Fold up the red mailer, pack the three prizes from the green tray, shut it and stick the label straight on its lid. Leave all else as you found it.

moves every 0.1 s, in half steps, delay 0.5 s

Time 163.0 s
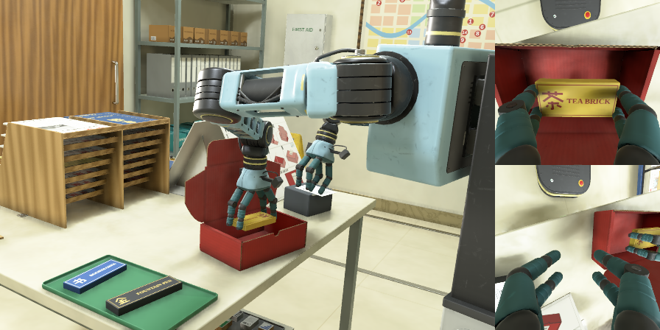C514 R550594591473593474433463436046t519469631i519531631m481531631r481469631e640539590 L509607550500600499428499431106t518561632i519439632m481439632r481561632e490522482

Lt500501500i500499500m500499500r500501500
L499502496t500503500i500498500m500498500r500503500
hold
hold
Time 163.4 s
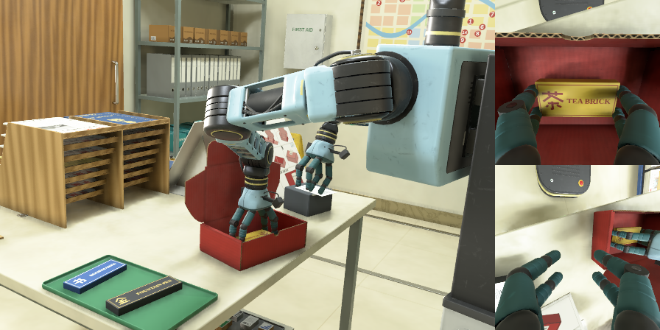C514 R550593591473593474433463436046t519469631i519531631m481531631r481469631e640539590 L510621551501600499427500431106t518561632i519439632m481439632r481561632e494531485

hold
hold
hold
hold
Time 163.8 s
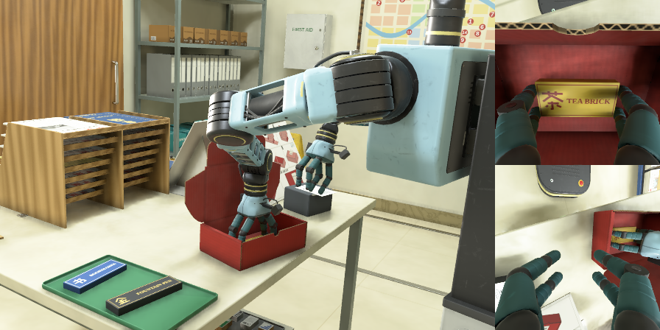C514 R550593591473593474433463436046t519469631i519531631m481531631r481469631e640539590 L509623551500600500427500431112t518564631i519436631m481436631r481564632e495532485

L500494498i500501501m500501501
L500478498
L499458496t500495500i500505500m500506500r500496499e488472497
L499432494t500494501i500506501m500506501r500495501e480458489
L496412489t500492502i500511503m500512503r500488503e474446486
L485406478t500493499i500506499m500506499r500492499
L466412461t500491498i500507498m500507498r500492498
L439438435t500493499i500505498m500505498r500494498
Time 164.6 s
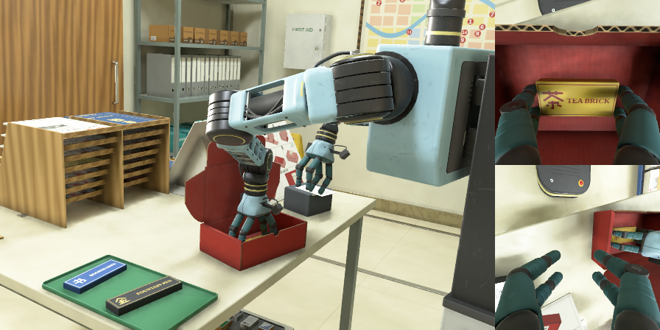C514 R550594591473593474433463436046t519469631i519531631m481531631r481469631e640539590 L509621551500600500427500431112t518564631i519436632m481436632r481564632e494530484

L416466411t500489500i500508499m500508499r500491499
L399486395t500490500i500510499m500510499r500489499e452482395
L390496389t500496500i500510500m500510500r500496500e460482390
L389500386t500496500i500504500m500504500r500495500e468482388
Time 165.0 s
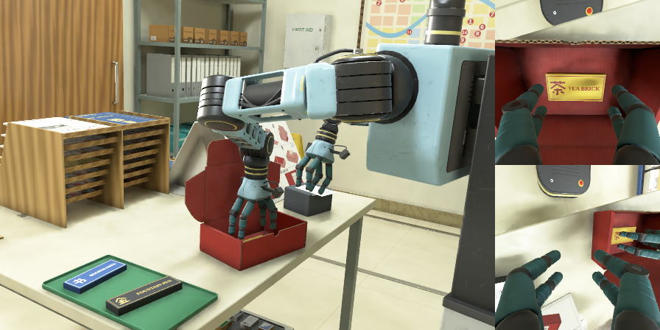C514 R550594591473593474433463436046t519469631i519531631m481531631r481469631e640539590 L509609550500600500428500431094t518555633i519445634m481445634r481555633e490523482

L391502387498504500500t500498500i500504500m500504500r500496500
L389500394498510500500t500494500i500508500m500508500r500490500
L389502403496520499500t500499500i500503500m500502500r500498500
L386504414494534501500t500494499i500509499m500509499r500491499
